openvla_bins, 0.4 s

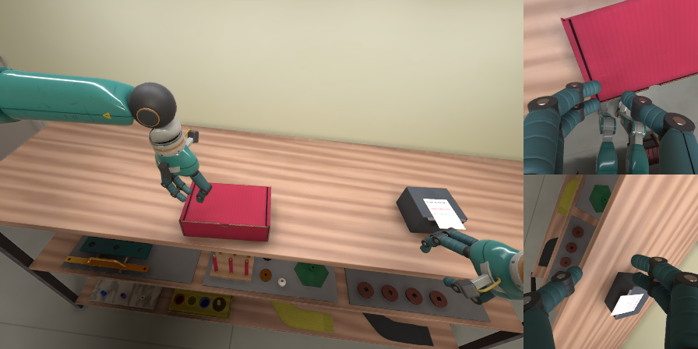R 349 170 488, -13 23 96, -39 -90 16, 56, tips 0 -41 146, 12 31 146, -12 33 147. L -161 47 579, 7 68 73, 93 22 -29, 23, tips 0 20 146, 12 -19 146, -12 -19 147. Base. Camera 578, 6 -71 -70

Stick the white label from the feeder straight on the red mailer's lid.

196 98 167 169 145 189 62 128 136 128 128 126 128 128 123 128 136 110 150 116 114 89 45 128 128 128 128 128 128 128 128 128 128 128 128
